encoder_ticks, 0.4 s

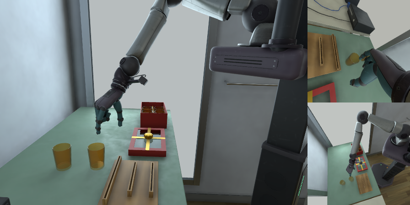R joints -18 74 34 92 30 4 -100, 360 420 930, -1 -1 -100, -9 100 -1, 53, tips 15 0 124, 15 93 125, 6 44 74, -10 40 66, -22 39 60. Torso joints 909. Base. Camera -215 745 1210, 70 -66 -28, -68 -74 3
1848,2889,2434,3097,2388,2098,909,53,15,0,124,15,93,125,6,44,74,-10,40,66,-22,39,60,909,0,0,2048

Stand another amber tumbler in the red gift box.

1737,2927,2420,3009,2402,2082,958,53,15,0,124,15,93,125,6,44,73,-10,40,65,-21,39,60,909,0,0,2048
